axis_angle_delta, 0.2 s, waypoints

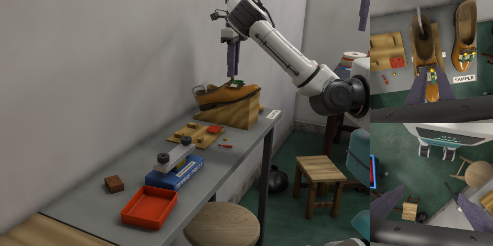R 303 -34 365, 0 0 -100, 0 100 0, 128. L 462 411 185, 0 0 -100, 81 -59 0, 21. Base. Camera -880 744 570, 91 -11 -39, -12 -99 0

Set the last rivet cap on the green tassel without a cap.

right position: 0.0 0.0 0.0
left position: -3.0 1.0 1.2
base: 0.0 0.0 0.0
